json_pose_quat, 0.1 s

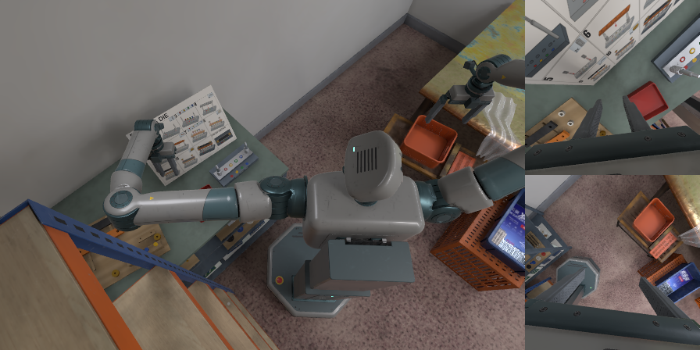R 452 -414 314, 0 0 -100, 0 -100 0, 128. L 277 697 144, -20 -3 -98, 10 -99 1, 48. Base. Camera -232 246 1253, 42 4 -91, 4 -100 -3
{"right": {"position": [0.452, -0.414, 0.314], "rotation": [0.000, -1.000, 0.000, 0.001], "gripper": 0.128}, "left": {"position": [0.277, 0.697, 0.144], "rotation": [0.012, 0.994, 0.049, -0.102], "gripper": 0.048}, "base": [0.000, 0.000, 0.000]}

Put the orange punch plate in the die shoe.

{"left": {"position": [0.232, 0.758, 0.139], "rotation": [-0.001, 0.994, -0.055, -0.094]}}
